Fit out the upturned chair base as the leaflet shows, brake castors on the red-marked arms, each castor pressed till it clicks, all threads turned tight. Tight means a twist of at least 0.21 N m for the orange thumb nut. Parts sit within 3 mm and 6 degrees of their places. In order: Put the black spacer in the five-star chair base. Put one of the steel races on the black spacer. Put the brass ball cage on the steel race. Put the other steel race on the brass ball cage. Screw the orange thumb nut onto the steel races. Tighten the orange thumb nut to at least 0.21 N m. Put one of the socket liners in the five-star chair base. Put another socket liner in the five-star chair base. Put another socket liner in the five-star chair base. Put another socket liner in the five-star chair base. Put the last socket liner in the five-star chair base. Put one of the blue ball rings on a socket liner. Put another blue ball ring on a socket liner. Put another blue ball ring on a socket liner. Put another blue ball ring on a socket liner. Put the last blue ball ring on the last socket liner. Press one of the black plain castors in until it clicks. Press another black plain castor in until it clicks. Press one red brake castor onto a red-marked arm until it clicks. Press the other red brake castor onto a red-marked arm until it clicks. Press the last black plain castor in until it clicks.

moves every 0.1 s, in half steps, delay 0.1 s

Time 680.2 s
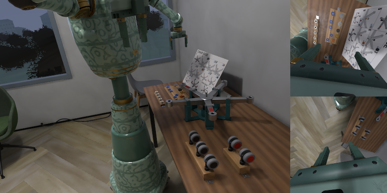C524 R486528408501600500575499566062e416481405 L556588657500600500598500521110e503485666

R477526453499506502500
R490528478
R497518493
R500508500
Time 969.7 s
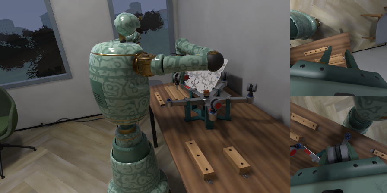C524 R531614534477594474426501568046e570570478 L471613690500600500533500594042e402572672

R452546529503490502500
R476546513
R491538504
R498522499
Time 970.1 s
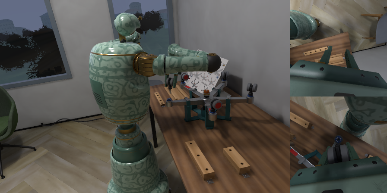C524 R523624539478594474423500563046e572578492 L471613690500600500533500594042e402572672

R500510500
hold
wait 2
R498500496
R495502492
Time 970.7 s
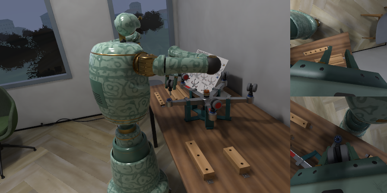C524 R523625540478594474423500563046e572579492 L471613690500600500533500594042e402572672

R493504491e498512496
R493506491
R495506490
R495504490
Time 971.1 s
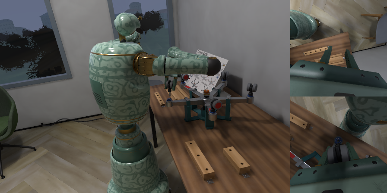C524 R522626538478594474423500564046e572580491 L471613690500600500533500594042e402572672

R493504491
R493504491498500499500
R493504491
R495504490
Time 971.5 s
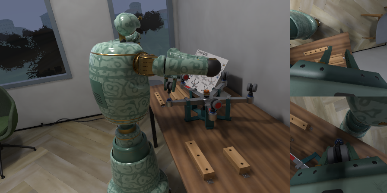C524 R520627536478594474423500564046e571581490 L471613690500600500533500594042e402572672

R495506490
R496508495
R498510499
R500510500
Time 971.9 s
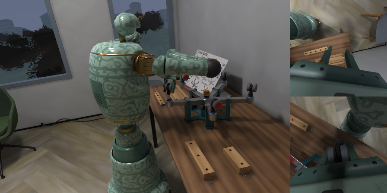C524 R519629535479594473423500564046e571582489 L471613690500600500533500594042e402572672

R500510500
R498510499
R498510499
R500510500
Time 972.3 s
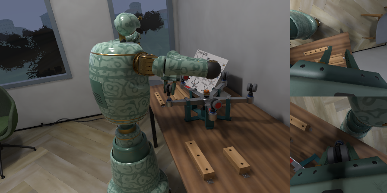C524 R519631535478594473423500564046e571584489 L471613690500600500533500594042e402572672

R500510500
R500512500
R500512500
R498510499
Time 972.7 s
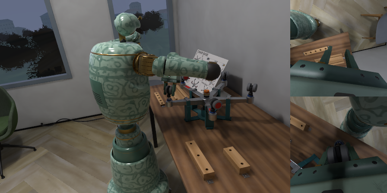C524 R519634535479594473423500564046e570586489 L471613690500600500533500594042e402572672

R498510499
R500510500
R501510498
R501510498
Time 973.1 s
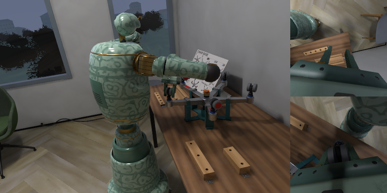C524 R519636535478594473423500563046e570588488 L471613690500600500533500594042e402572672

R500512500
R500514500
R500518500
R500522500
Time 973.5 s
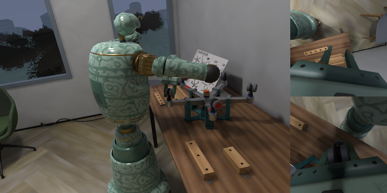C524 R519637535478594473423500563046e570588488 L470613690500600500533500594042e402572672

R500500500
hold
hold
hold
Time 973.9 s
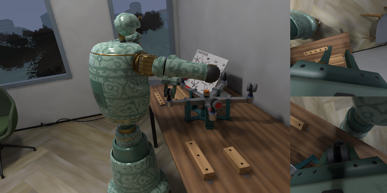C524 R519637535479594474423500563047e570588488 L471614690500600500533500594042e402572672

hold
hold
R500494500
R500490500
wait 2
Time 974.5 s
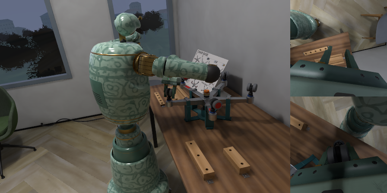C524 R519637535479594474423500563046e570588488 L471613690500600500533500594042e402572672

R499494502499500502510
R499496502499500502516
R500500500
R501500498
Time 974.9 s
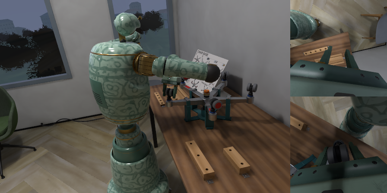C524 R519637535478594474423500564062e570588488 L471613690500600500533500594042e402572672

R501486498
R500468500
R498448499
R498436499
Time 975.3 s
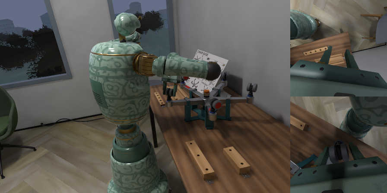C524 R520632535478594474423500563062e570585488 L471613690500600500533500594042e402572672

R500438500501500498500e506454506
R505446503502500497500e504460505
R519448511507500492500e503460499
R533446522513500489500
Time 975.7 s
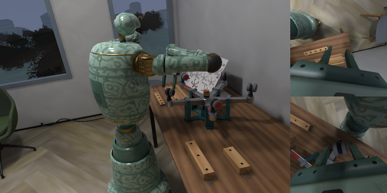C524 R520620535480595475423500563062e572575489 L471613690500600500533500594042e402572672

R543438533518500485500
R547434542521500485500
R542446551519500484500
R533464557518500485500
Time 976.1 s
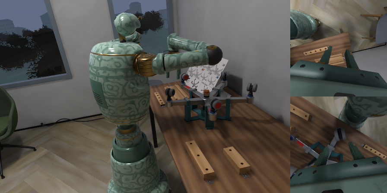C524 R530607543490599488423500564062e572566488 L471613690500600500533500594042e402572672

R523494558517500487500
R516518551514500488500e505526531
R506530532509500493500e504534521
R502528513e501530510
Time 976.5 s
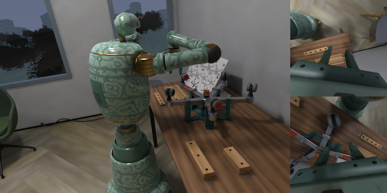C524 R534607554499600498423500563062e572565494 L471613690500600500533500594042e402572672

R501520503
hold
R498502499501500498500
R498500499
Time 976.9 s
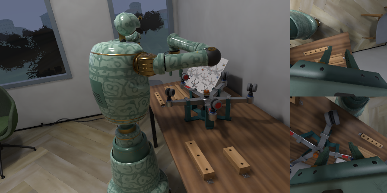C524 R535610555499600499423500564062e572569495 L471613690500600500533500594042e402572672

hold
hold
hold
hold
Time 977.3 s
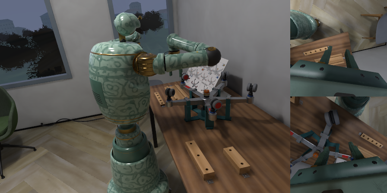C524 R535610555500600499423500564062e572569495 L471613690500600500533500594042e402572672

hold
hold
hold
hold
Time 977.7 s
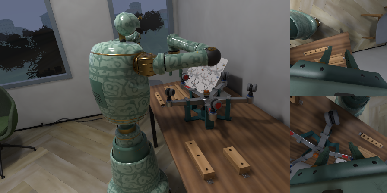C524 R535610555500600499423500564062e572569495 L471613690500600500533500594042e402572672

done
